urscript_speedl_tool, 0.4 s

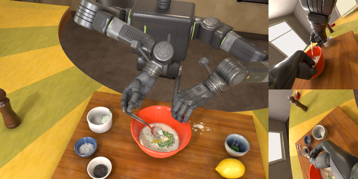R -13 544 493, -20 19 -96, -62 73 27, 0, tips 16 40 124, 24 51 124, 6 52 125, -10 43 56, -22 42 51. L 151 597 518, -34 93 -15, 84 37 39, 0, tips 16 -40 124, 21 -54 125, 4 -51 125, -13 -48 121, -26 -48 108. Camera 720, 1 68 73, 100 -1 0

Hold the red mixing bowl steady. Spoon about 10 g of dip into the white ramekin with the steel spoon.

speedl(in_tool([-0.007, 0.006, 0.003, 0.00, 0.00, -0.01]), a=5) # right
rq_move(255) # right
set_thumb([0.000, 0.000, 0.000]) # right
set_index([0.007, 0.021, 0.015]) # right
set_middle([0.000, 0.000, 0.000]) # right
set_ring([0.000, 0.000, 0.000]) # right
set_little([0.000, 0.000, 0.000]) # right
speedl(in_tool([0.001, 0.000, 0.000, 0.00, 0.00, 0.00]), a=5) # left
rq_move(254) # left
set_thumb([0.002, 0.005, 0.004]) # left
set_index([0.002, 0.002, -0.003]) # left
set_middle([0.000, 0.000, 0.000]) # left
set_ring([0.002, 0.003, 0.000]) # left
set_little([0.000, 0.000, 0.000]) # left
